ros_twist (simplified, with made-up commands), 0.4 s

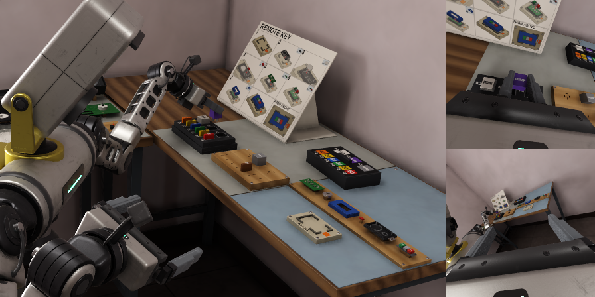R 327 -263 289, 38 91 -15, 83 -41 -37, 110. L 259 824 102, 68 49 -55, 59 -81 0, 27. Base. Camera 502 -1175 792, -10 92 -37, 99 13 7

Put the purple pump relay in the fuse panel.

right_twist: {linear: {x: 0.000, y: 0.000, z: 0.000}, angular: {x: 0.00, y: 0.00, z: 0.00}}
right_gripper: {position: 0.110}
left_twist: {linear: {x: -0.017, y: 0.018, z: -0.043}, angular: {x: 0.00, y: 0.00, z: 0.00}}
left_gripper: {position: 0.000}
cmd_vel: {linear: {x: 0.000, y: 0.000}, angular: {z: 0.000}}
